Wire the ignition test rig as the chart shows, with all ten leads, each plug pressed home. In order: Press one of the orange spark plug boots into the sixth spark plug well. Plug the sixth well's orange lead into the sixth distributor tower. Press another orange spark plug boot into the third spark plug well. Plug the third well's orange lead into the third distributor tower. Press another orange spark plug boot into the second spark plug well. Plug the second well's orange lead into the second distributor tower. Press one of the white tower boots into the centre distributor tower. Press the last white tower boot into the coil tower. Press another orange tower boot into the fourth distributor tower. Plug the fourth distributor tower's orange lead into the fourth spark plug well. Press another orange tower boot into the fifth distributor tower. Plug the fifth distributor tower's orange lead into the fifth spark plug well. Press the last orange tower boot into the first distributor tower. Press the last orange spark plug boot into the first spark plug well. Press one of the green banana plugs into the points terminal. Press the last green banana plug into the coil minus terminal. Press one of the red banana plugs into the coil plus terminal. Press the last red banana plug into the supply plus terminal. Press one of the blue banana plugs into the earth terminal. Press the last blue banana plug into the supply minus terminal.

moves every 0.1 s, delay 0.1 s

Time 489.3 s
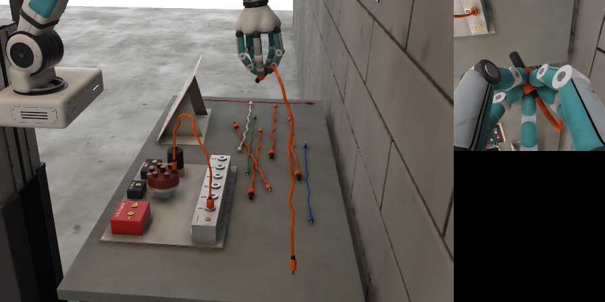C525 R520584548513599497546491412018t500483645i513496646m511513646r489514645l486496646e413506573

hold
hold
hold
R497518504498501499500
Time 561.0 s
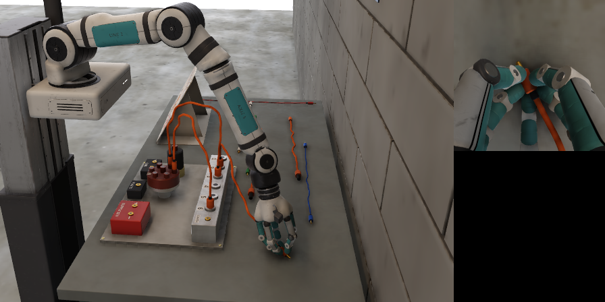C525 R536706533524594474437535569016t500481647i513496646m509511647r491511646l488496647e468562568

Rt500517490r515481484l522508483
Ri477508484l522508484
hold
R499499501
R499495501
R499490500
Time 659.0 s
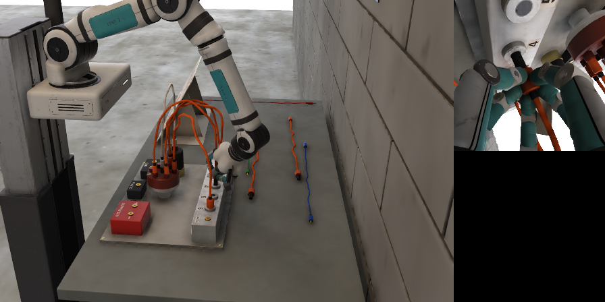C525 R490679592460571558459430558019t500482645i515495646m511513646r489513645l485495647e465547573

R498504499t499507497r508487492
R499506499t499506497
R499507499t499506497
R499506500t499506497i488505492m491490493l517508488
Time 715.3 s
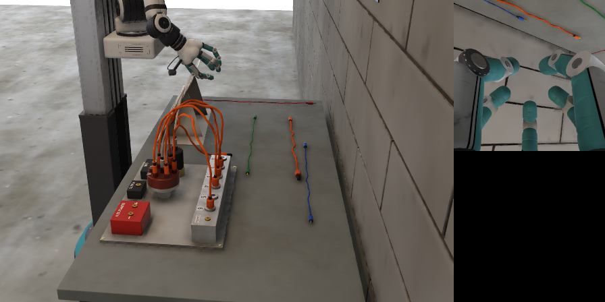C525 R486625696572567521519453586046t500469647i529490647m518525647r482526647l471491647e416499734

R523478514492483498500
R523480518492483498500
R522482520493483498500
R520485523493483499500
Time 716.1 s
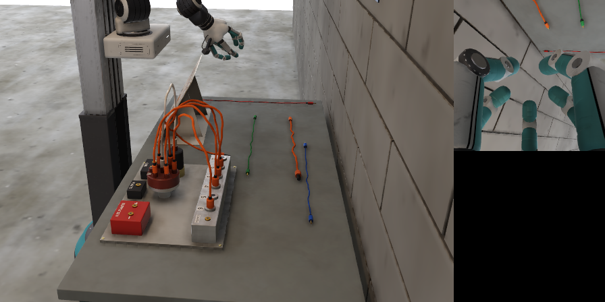C525 R503613714559571539473471592046t500469647i529490647m518525647r482525647l470491647e418497743

R511498533496482501500
R509499535497482501500
R507499535497482502500
R503500536496482502500
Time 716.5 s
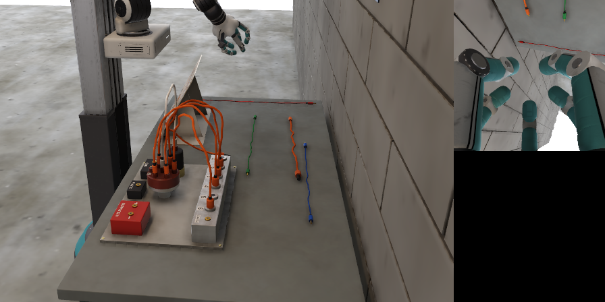C525 R508612731543575550447476581046t500469647i529490647m518525647r482525647l470491647e421497747

R500500536496482502500
R496500536496482502500
R492500536497482502500
R486501536497482503500
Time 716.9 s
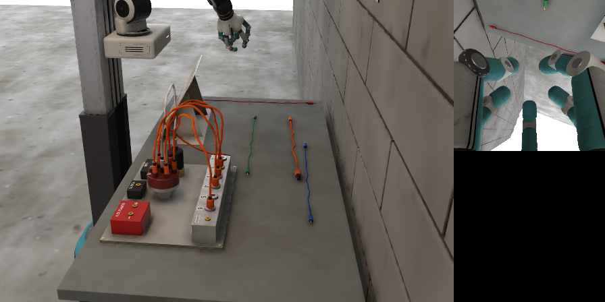C525 R507613745529579554430479568046t500469647i529490647m518525647r482525647l470491647e422497750

R482501534496482503500
R477502533496482503500
R473503531496482504500
R470502528496482504500
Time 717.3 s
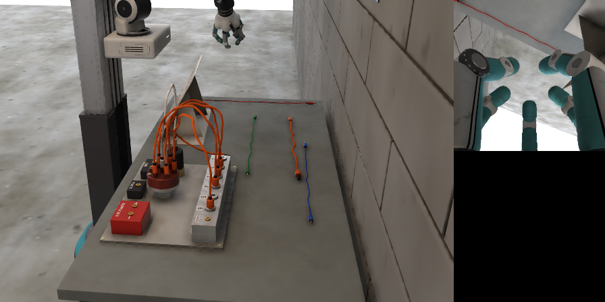C525 R498614760510583554415479548046t500469647i529490647m518525647r482525647l470491647e420496754

R468503526496482504500
R469502525496482504500
R470502524496482504500
R472502522496482503500
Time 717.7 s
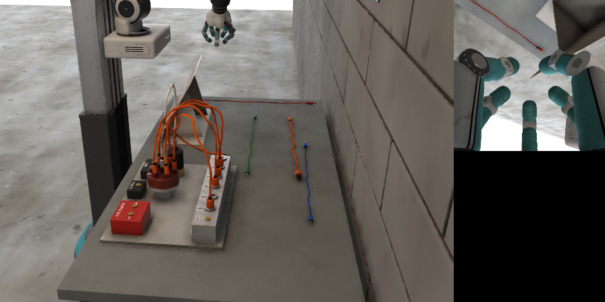C525 R483615773489587547406476523046t500469647i529490647m518525647r482525647l470491647e415494759

R474502522496482503500
R477499522496482502500
R481497521497483500500
R488497513498490500500
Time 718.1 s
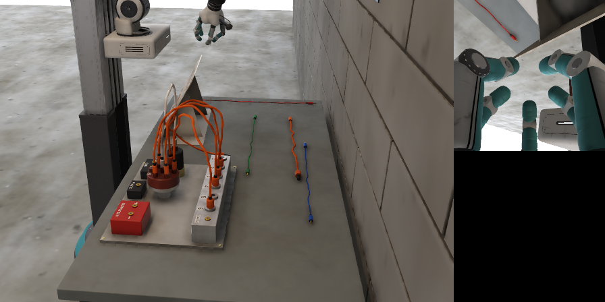C525 R473616783476590537403474498046t500469647i529490647m518525647r482525647l470491647e410494762

R495499504500496500500
hold
hold
hold
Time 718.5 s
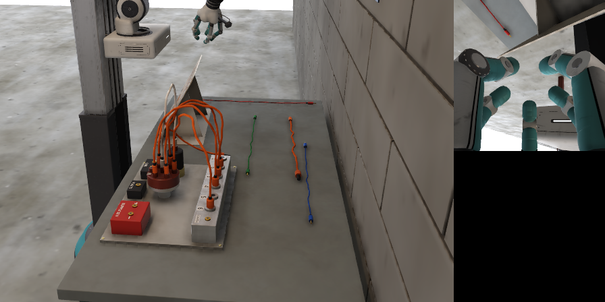C525 R472616784474590536403474495046t500469647i529490647m518525647r482525647l470491647e410494762

hold
R499499498
R498499497
hold
hold
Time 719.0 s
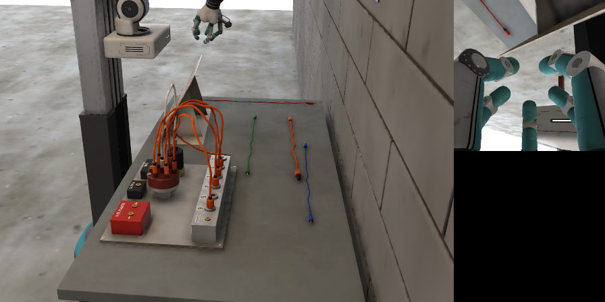C525 R472615783474590536403474495046t500469647i529490647m518525647r482525647l470491647e410494762

hold
B500498500
B502491500
B503480500
R500500496 B505470500
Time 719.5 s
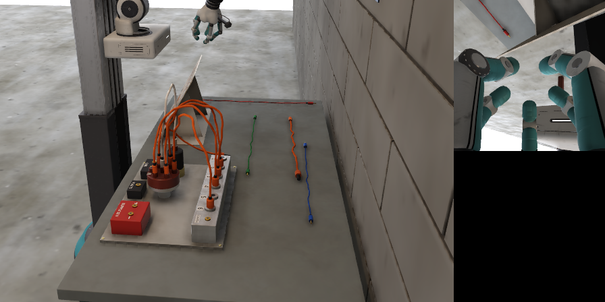C525 R472616780474590536403474495046t500469647i529490647m518525647r482525647l470491647e410494758

B506460500
B508452500
B509445500
B510440500
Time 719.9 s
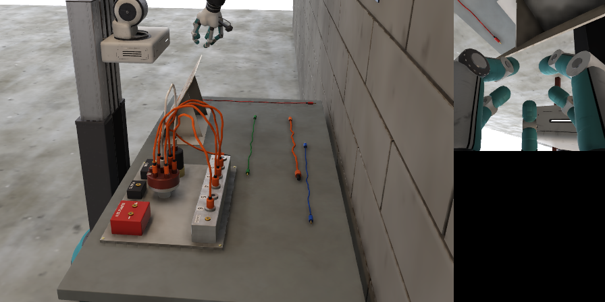C525 R473616762474590536403474495046t500469647i529490647m518525647r482525647l470491647e411494744

B511436500
B511434500
B511433500
B511434500
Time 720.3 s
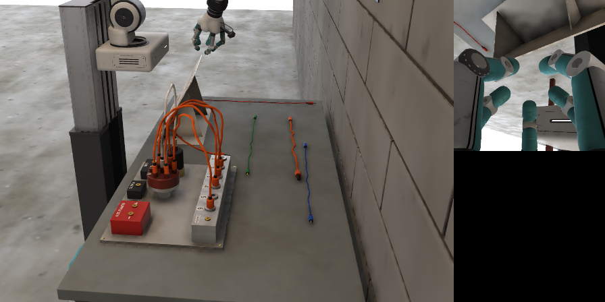C525 R475616734474590536403474495046t500469647i529490647m518525647r482525647l470491647e413494716

B510437500
B510441500
B509447500
B508454500
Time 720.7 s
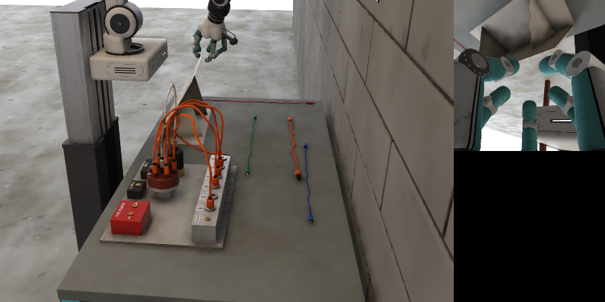C525 R478616704474590536403474495046t500469647i529490647m518525647r482525647l470491647e416494683

B506462500
B504472500
B503482500
B502492500
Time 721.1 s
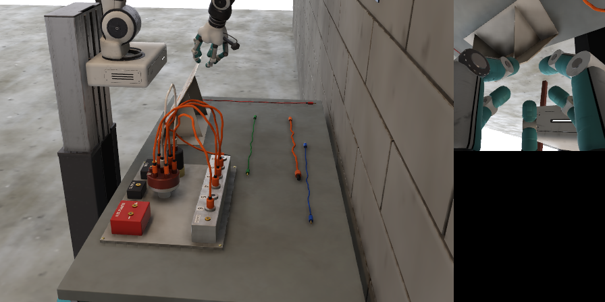C525 R478616691474590536403474495046t500469647i529490647m518525647r482525647l470491647e417494670

hold
hold
hold
hold
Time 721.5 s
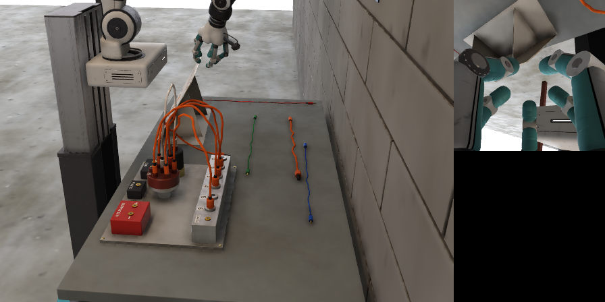C525 R479616692474590536403474495046t500469647i529490647m518525647r482525647l470491647e417494670

hold
B499501500
B497506500
B493513500
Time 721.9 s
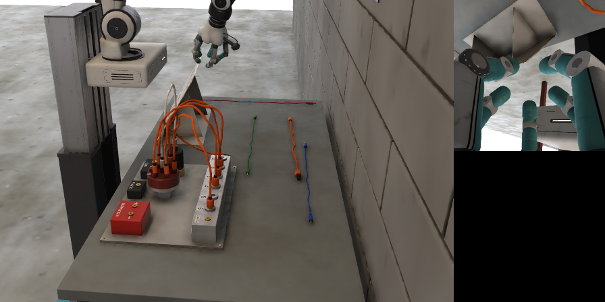C525 R479616691474590536403474495046t500469647i529490647m518525647r482525647l470491647e417494670

B489521500
B485527500
B482533500
B480537501
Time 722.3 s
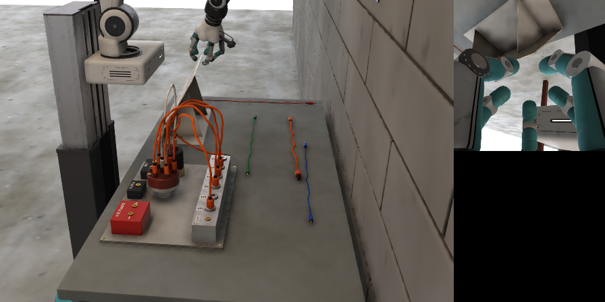C525 R474616701474590536403474495046t500469647i529490647m518525647r482525647l470491647e413494678

B478541501
B476544500
B475546500
B475545500
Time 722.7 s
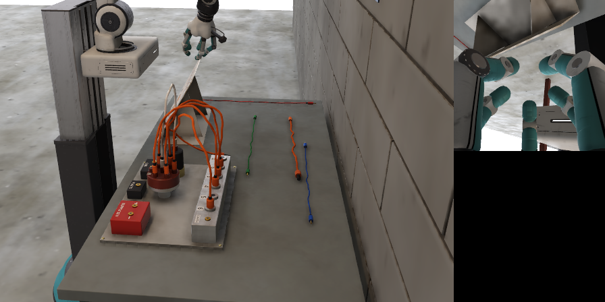C525 R465616723474590536403474495046t500469647i529490647m518525647r482525647l470491647e403494702

B475544500
B477542500
B479539501
B481535501
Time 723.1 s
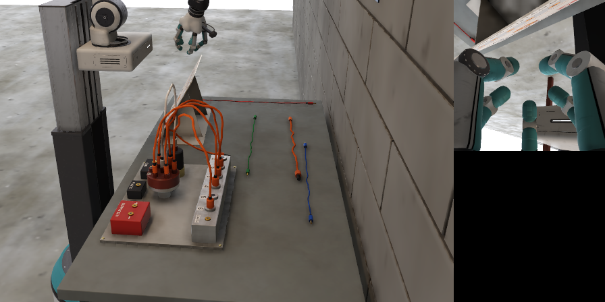C525 R457616741474590536403475495046t500469647i529490647m518525647r482525647l470491647e396494716

B484530500
B487523500
B491516500
B495509500
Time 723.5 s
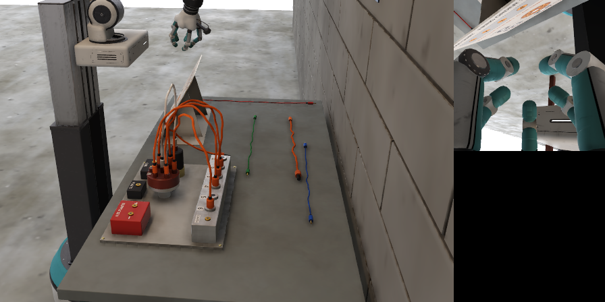C525 R452616753474590536403475495046t500469647i529490647m518525647r482525647l470491647e390494730

hold
hold
hold
hold
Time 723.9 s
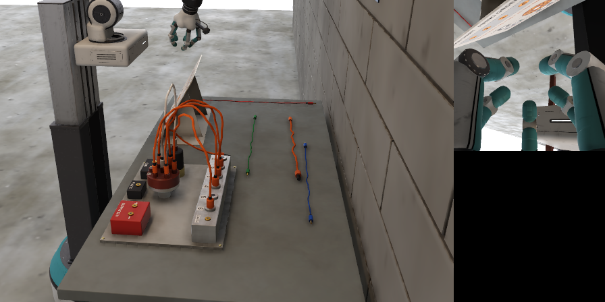C525 R451616754474590536403474495046t500469647i529490647m518525647r482525647l470491647e389494733

hold
hold
hold
hold
R506499484499501497500
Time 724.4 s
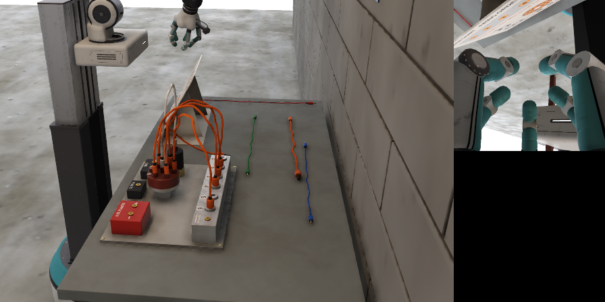C525 R451616754474590536403474495046t500469647i529490647m518525647r482525647l470491647e389494733

R513498468497501494500
R518498457496501491500
R520498452496501490500
R521498450495502490500
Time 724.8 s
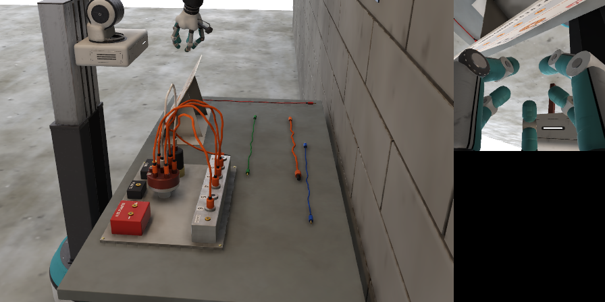C525 R458615741484593533401484497046t500469647i529490647m518525647r482525647l470491647e389494731

R521499450494502490500
R521500450494502489500
R521501450495502489500
R521506451495501489500
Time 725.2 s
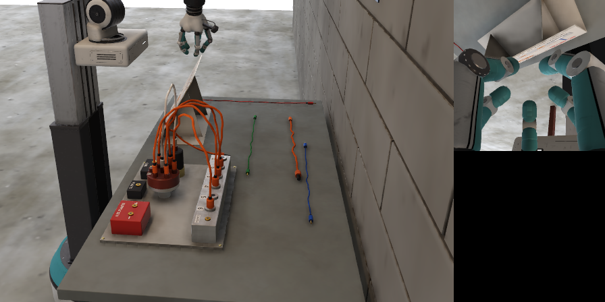C525 R466615722497596527400497501046t500469647i529490647m518525647r482525647l470491647e391494730

R520512452494501490500
R519521456494502490500
R517530461495502489500
R514538467495502489500
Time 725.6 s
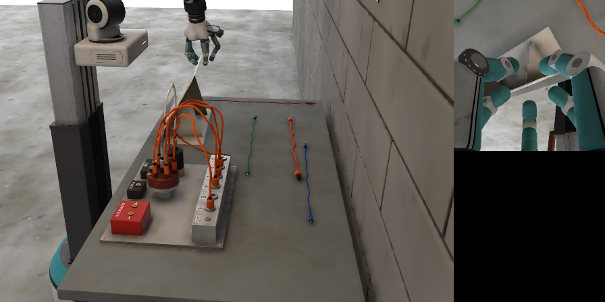C525 R475621702512597521401512503046t500469647i529490647m518525647r482525647l470491647e398495724

R511543473495502489500
R507545481495502490500
R504543487495502491500
R502538491495501492500
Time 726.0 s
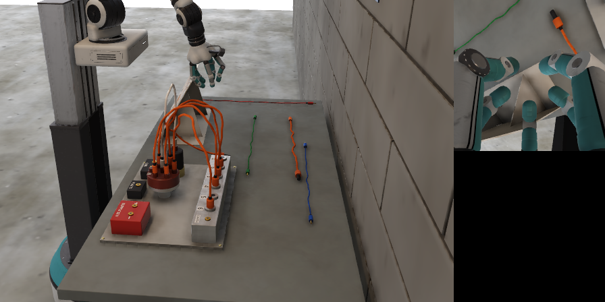C525 R482641689528595514404528504046t500469647i529490647m518525647r482525647l470491647e412501713

R501530494496501493500
R500525496497501494500
R500523497497501495500
R500523497498501495500
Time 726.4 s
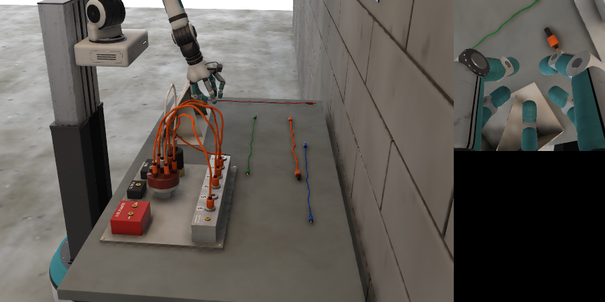C525 R483654686537592509407537504046t500469647i529490647m518525647r482525647l470491647e420507707

R500523497498501495500
R500523496498501495500
R500523496497501495500
R500522496497501495500
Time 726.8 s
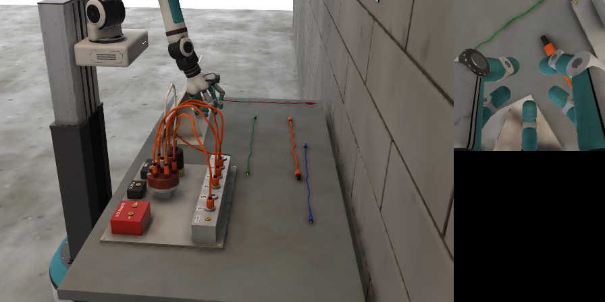C525 R484664685544590506410543504046t500469647i529490647m518525647r482525647l470491647e428513701

R500527496497501495500
R501536495497501493500
R501542495496501492500
R500542495496501493500
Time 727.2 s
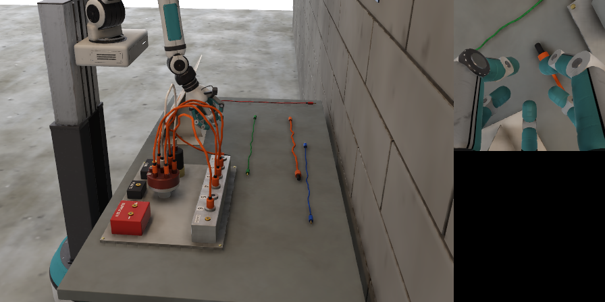C525 R484676683550587502413550504046t500469647i529490647m518525647r482525647l470491647e435522695

R499536498498501495500
R498520500
R499505500
hold
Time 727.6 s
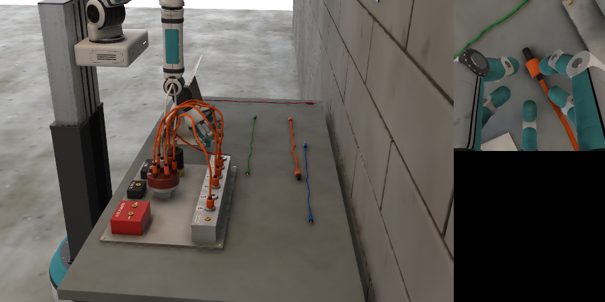C525 R485690682556583499417556503046t500469647i529490647m518525647r482525647l470491647e443537687

hold
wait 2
R499499501
hold
hold
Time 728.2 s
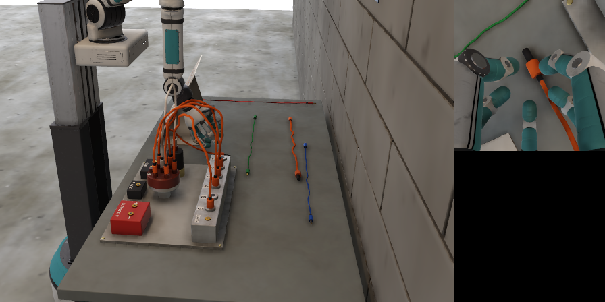C525 R485690682556583499417556503046t500469647i529490647m518525647r482525647l470491647e443537687

R501502501500500501500
R505513501499500505500
R509524501499500509500
R511525501
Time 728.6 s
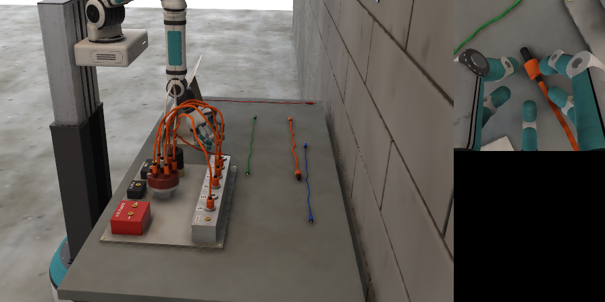C525 R487696682550587498413550503046t500469647i529490647m518525647r482525647l470491647e447540689

R509520500500500502500
R506513499
R504508500
R503505500
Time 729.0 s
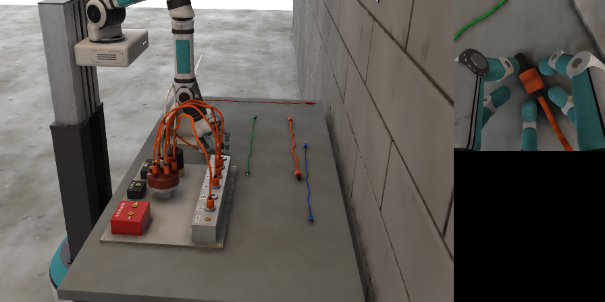C525 R490702682548588498412548503046t500469647i529490647m518525647r482525647l470491647e450546689

R501504500
hold
R500500500t500502500i498501500m499498500r501498500l502500500
R499500500t500505500i495502500m497496500r503496500l505501500
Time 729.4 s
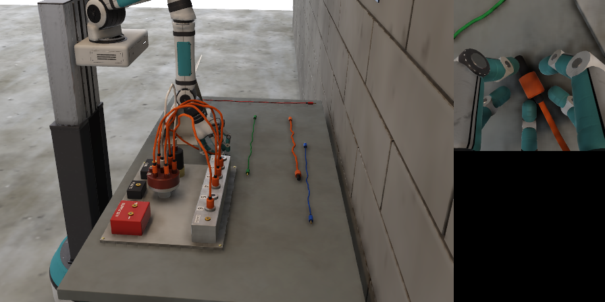C525 R491704682548588498412548503046t500469647i529490647m518525647r482525647l470491647e451548689

R498500500t500505500i495502500
R497500500t500505500i494502500m497496500r503496500l505502500
R497500501t500505500i494502500m497496500r503496500l505502500
R497500501t500505500i494502500m497496500r503496500l505502500
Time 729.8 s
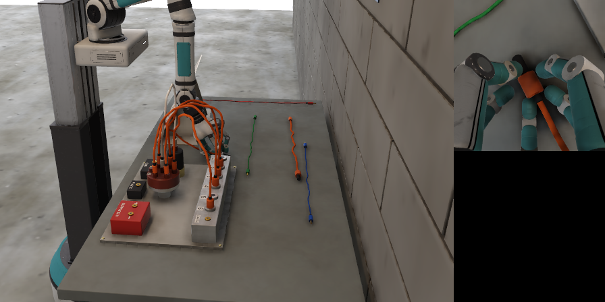C525 R490704682548588498413548503033t500476647i523493647m515520647r486520647l476492647e451548689

R497501500t500505500i494502500m497496500r503496500l505502500
R497501500t500505500i494502500m497496500r503496500l505502500
R497500500t500501500i494502500m497496500r503496500l505502500
R496501500t500500499i494502499m500500499r500500499l506502499
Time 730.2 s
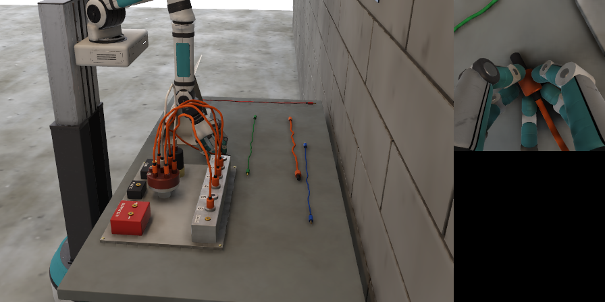C525 R489705682549587498413549503026t500479648i517494648m513517647r488517647l481494647e451549688

Ri498501499l506502500
R497501501t500503499i496502498m498498499r502498499l501500499
Rt500507498i491503495m494493497r506493497l506502496
Rt500508497i489503494m493491496r507491496l508502495
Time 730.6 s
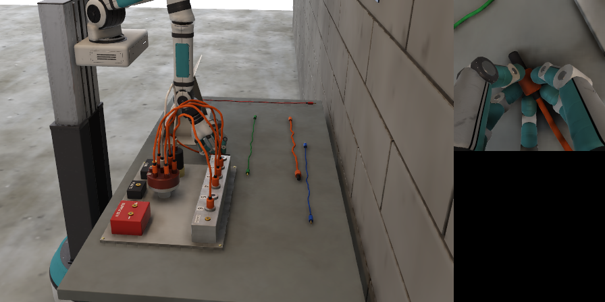C525 R489705682549587498413549503024t500479647i515495648m511516647r488515647l484495647e451549688

Rm495493496
Rm495493496
hold
hold
R499496500
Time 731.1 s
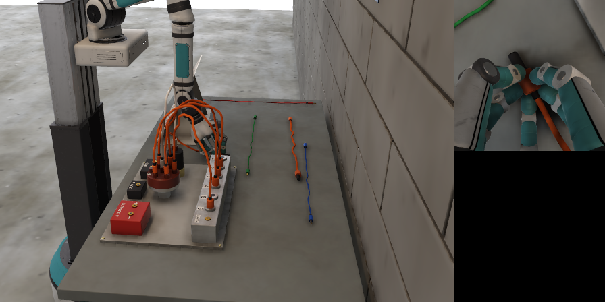C525 R489705682549587498413549503021t500479647i514495647m511515646r489514646l485495646e451549688

R499492500
R499486500i491504495
R499481500
R499475500
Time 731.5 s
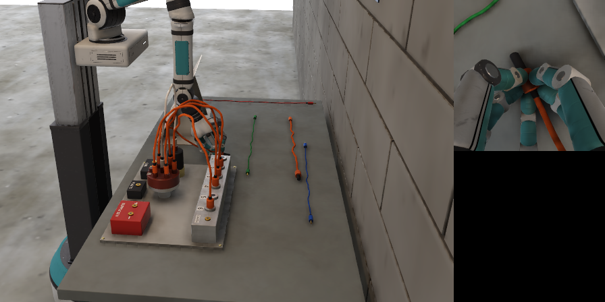C525 R489702682548588498413548503018t500484645i513495647m511514646r489513646l486495646e450546689

R499474500
R500483500
R500494500
hold
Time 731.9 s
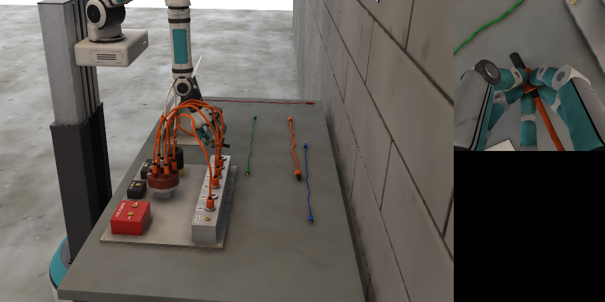C525 R489693682548588498413548503018t500484645i513495647m511514646r489513646l486495646e446537691

R499499500
hold
hold
hold
hold
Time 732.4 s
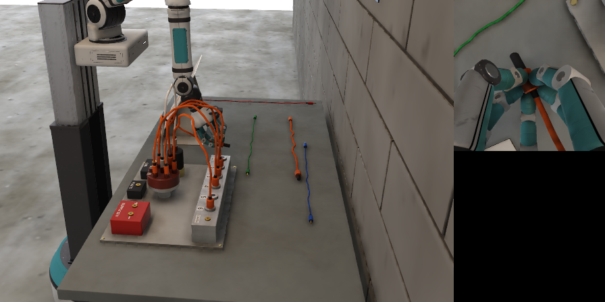C525 R489693682548588498413548503018t500484645i513495647m511514646r489513646l486495646e446537691

hold
R499483498501501498500
R499465496502502495500
R499453491504503491500
R500450488507503489500
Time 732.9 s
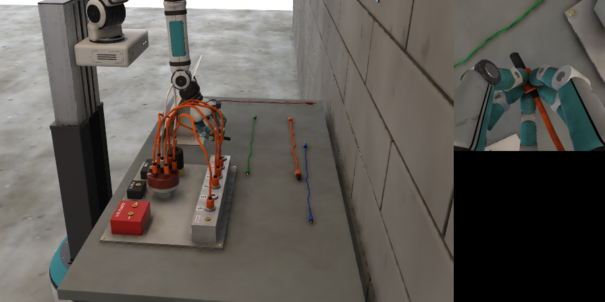C525 R489680680554584499416554506018t500484645i513495647m511514646r489513646l486495646e439528692

R501449485509502489500
R501449484509501489500
R502448484508500490500
R502448485507499491500
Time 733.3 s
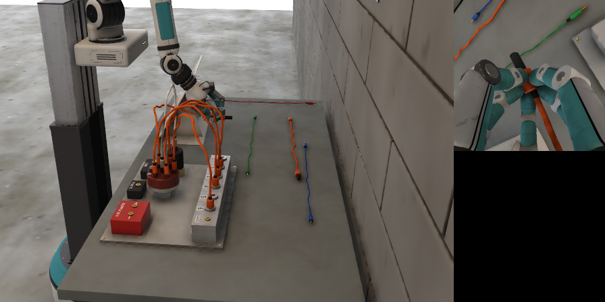C525 R490658674567574508426565516018t500484645i513495647m511514646r489513646l486495646e424515692

R502449484506498492500
R501449484506497494500
R501448484505495496500
R501448484503494497500
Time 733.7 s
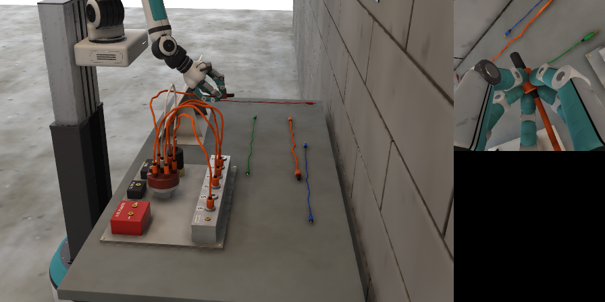C525 R491638668573567515431570519018t500484645i513495647m511514646r489513646l486495646e414509695

R500448483501494499500
R499448483500494501500
R496448482499494504500
R492452482498495507500
